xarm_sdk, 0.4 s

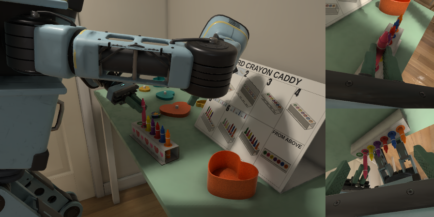R 459 -195 193, -42 20 -88, -42 -91 -1, 110. L 358 -63 120, 33 -84 -42, -93 -37 1, 13. Base. Camera -2 -818 500, 46 78 -42, 86 -52 -2
right.set_servo_cartesian([459.4, -195.0, 192.8, -179.5, 27.9, -24.3])
right.set_gripper_position(850)
left.set_servo_cartesian([357.9, -62.9, 120.1, 178.5, -64.9, -67.0])
left.set_gripper_position(99)
base.move(0.0, 0.0, 0.0)

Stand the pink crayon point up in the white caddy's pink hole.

right.set_servo_cartesian([459.4, -195.0, 192.7, -179.5, 27.9, -24.3])
left.set_servo_cartesian([358.0, -62.9, 112.2, 178.4, -64.9, -66.9])
left.set_gripper_position(69)
base.move(0.1, 0.0, 0.0)
